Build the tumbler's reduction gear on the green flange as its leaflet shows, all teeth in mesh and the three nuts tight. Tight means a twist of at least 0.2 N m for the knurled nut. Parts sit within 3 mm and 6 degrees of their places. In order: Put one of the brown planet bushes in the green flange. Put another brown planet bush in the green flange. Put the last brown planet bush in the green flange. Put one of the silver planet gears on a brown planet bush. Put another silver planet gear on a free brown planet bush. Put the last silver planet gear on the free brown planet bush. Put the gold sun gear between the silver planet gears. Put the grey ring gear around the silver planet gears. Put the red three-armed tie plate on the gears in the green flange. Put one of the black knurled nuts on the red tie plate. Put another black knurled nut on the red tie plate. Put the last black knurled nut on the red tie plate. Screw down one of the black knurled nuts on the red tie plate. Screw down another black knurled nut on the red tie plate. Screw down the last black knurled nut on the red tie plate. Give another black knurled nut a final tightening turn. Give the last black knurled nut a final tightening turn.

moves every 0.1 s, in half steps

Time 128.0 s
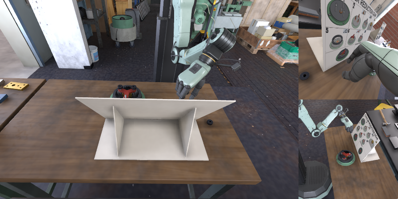C542 R548602366499600500415499448020t519529648i520584650m508552590r487548579e550591455

R595500456501488498500
R592504457499488497500
R586510461499488497500
R572522468499490497500
R554534475499492497500
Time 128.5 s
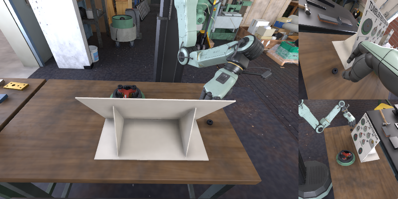C542 R571606355499600501421500439020t519529648i520584650m508552590r487548579e559587446

R530538485499492497500
R512532492498494499500
R503520499
hold
hold
